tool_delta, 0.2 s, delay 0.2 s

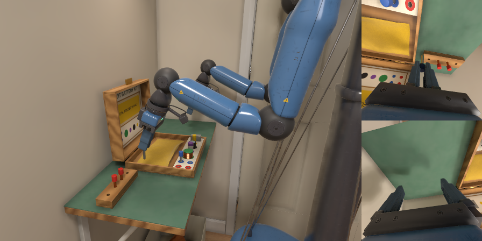R 58 318 1150, -33 94 8, -24 0 -97, 94. L -115 312 693, -34 94 8, -24 0 -97, 14. Base. Camera 430, 0 31 95, 100 -1 0

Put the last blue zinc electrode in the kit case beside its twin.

R500500500 L572451470500500500486 B500500500
